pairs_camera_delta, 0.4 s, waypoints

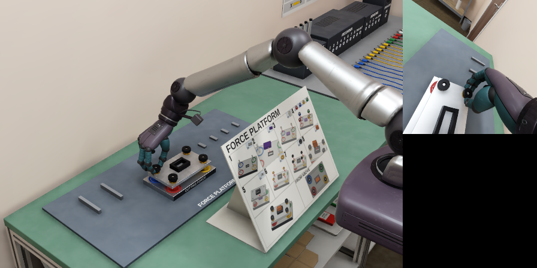R -132 95 1507, -1 85 53, -79 32 -52, 18, tips 11 30 124, 25 63 125, 6 63 125, -10 40 61, -21 40 55. Base. Camera 951, 1 -85 -53

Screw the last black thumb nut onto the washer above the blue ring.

position x=+0 y=-1 z=+0 rotation rx=+0.0 ry=+33.3 rz=+20.9 grip=-15 thumb thumb_x=+10 thumb_y=+30 thumb_z=-12 index index_x=-3 index_y=-14 index_z=-5 middle middle_x=-1 middle_y=-12 middle_z=-5 ring ring_x=+0 ring_y=+0 ring_z=-3 little little_x=+0 little_y=+1 little_z=-2 | base forward=+0 left=+0 turn_left=+0.0
